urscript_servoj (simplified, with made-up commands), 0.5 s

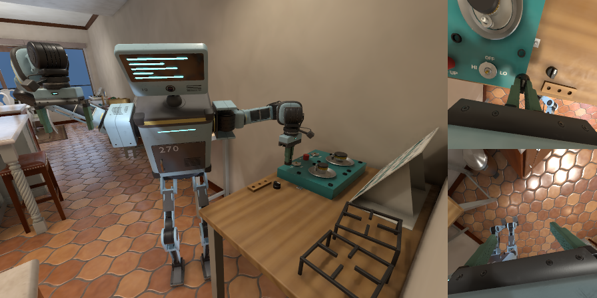R joints 8 123 57 107 -49 107 -134, 374 -324 1196, 0 0 -100, 0 -100 0, 110. L joints 110 107 -72 126 98 -96 -132, 300 501 962, 0 0 -100, 46 -89 0, 11. Torso joints 382. Base. Camera 1085 36 1343, -92 18 -35, 20 98 -2
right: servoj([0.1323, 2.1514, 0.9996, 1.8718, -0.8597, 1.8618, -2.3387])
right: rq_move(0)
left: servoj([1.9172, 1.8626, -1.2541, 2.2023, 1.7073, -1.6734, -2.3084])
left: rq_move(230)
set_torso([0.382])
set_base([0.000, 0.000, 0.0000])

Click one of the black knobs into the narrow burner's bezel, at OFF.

right: servoj([0.1335, 2.1528, 1.0002, 1.8700, -0.8593, 1.8633, -2.3390])
left: servoj([1.9202, 2.0341, -1.3066, 2.0999, 1.6935, -1.6413, -2.5829])
left: rq_move(255)
